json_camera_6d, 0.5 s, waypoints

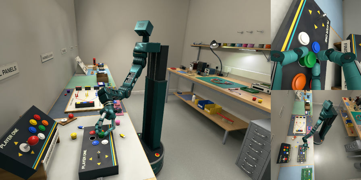R -184 223 754, -22 75 -62, -88 -42 -20, 25, tips 0 -26 152, 10 6 147, -21 12 151. Base. Camera 553, 4 -94 -33
{"arm": {"position": [-0.184, 0.223, 0.754], "rotation": [0.411, -0.506, -0.759, -0.885, -0.423, -0.197], "gripper": 0.025, "thumb": [0.000, -0.026, 0.152], "index": [0.010, 0.006, 0.147], "middle": [-0.021, 0.012, 0.151]}, "base": [0.000, 0.000, 0.000]}

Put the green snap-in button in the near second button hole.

{"arm": {"position": [-0.185, 0.231, 0.757], "rotation": [0.411, -0.506, -0.759, -0.885, -0.423, -0.197], "gripper": 0.011, "thumb": [0.000, -0.025, 0.151], "index": [0.010, 0.005, 0.146], "middle": [-0.020, 0.011, 0.151]}, "base": [0.000, 0.000, 0.000]}
